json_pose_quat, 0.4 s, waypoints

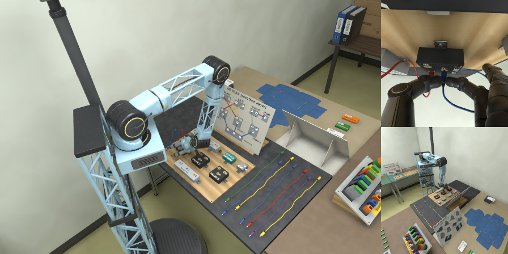R 343 379 70, -27 73 -63, -94 -34 0, 5, tips 0 -16 158, 30 95 176, 0 12 160, -30 95 176. Camera 100 -960 1393, 17 74 -66, 94 -32 -11
{"arm": {"position": [0.343, 0.379, 0.070], "rotation": [0.249, -0.740, 0.516, 0.353], "gripper": 0.005, "thumb": [0.000, -0.016, 0.158], "index": [0.030, 0.095, 0.176], "middle": [0.000, 0.012, 0.160], "ring": [-0.030, 0.095, 0.176]}}

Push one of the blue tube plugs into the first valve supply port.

{"arm": {"position": [0.343, 0.379, 0.064], "rotation": [0.248, -0.740, 0.517, 0.352], "gripper": 0.000, "thumb": [0.000, -0.003, 0.150], "middle": [0.000, -0.009, 0.147]}}
